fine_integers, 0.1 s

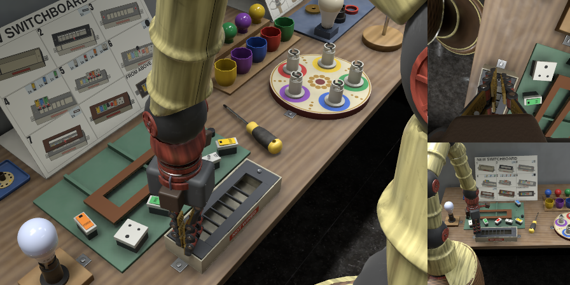R 416 -79 841, 1 0 -100, 92 40 1, 7. Camera 27 243 1533, 51 -52 -68, -72 -69 -1
41586,-7942,84130,17139,26223,15,730

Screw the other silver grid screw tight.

41834,-7898,84085,23247,21082,-9,512
